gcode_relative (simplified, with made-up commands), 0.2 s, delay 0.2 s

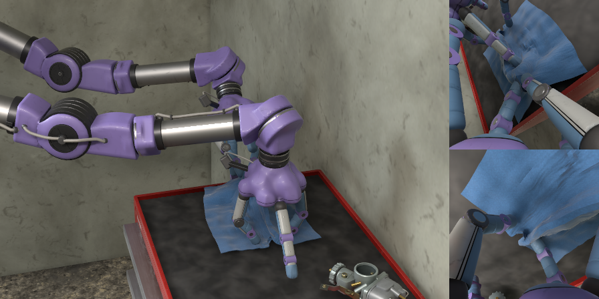R 785 -390 19, -1 4 -100, 99 12 0, 38, tips 0 -29 179, 146 0 158, 0 29 179, -146 0 157. L 759 -185 65, 8 -78 -62, -100 -10 0, 0, tips 0 6 182, 119 0 176, 1 -12 184, -119 0 176. Camera 533 -1660 905, 11 88 -47, 99 -12 0

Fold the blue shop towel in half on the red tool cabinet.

T1 G91 G1 X0.0 Y0.0 Z0.0 A0.0 B0.0 C0.0 S26.0
T1 M100 (thumb) 0.0 2.5 0.0
T1 M100 (middle) 0.0 -2.3 0.0
